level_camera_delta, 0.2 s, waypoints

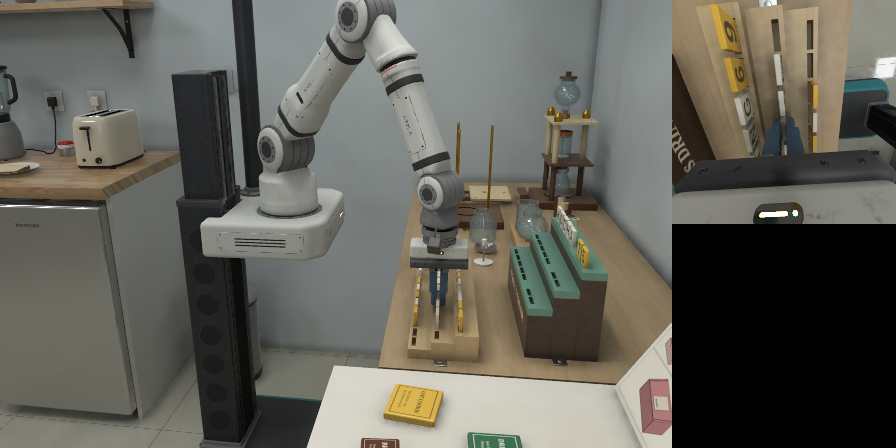R 191 517 1091, 1 100 0, -98 1 18, 6. Base. Camera 577, -1 31 95, 100 3 0

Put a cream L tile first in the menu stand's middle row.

R500500500500500500494 B500500500
